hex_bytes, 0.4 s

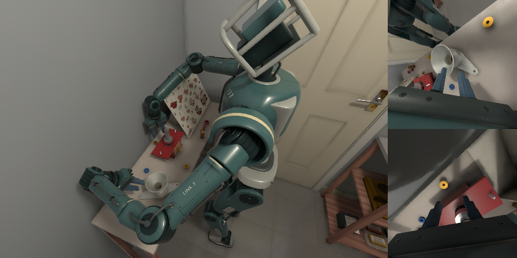R -204 739 731, 3 100 -3, 76 0 65, 51. L -237 709 387, 53 79 30, -69 61 -39, 28. Base. Camera 839, 0 69 72, 100 0 0

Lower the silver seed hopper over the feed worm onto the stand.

91972797F8059E862C8A4800800800800800800BED800800800
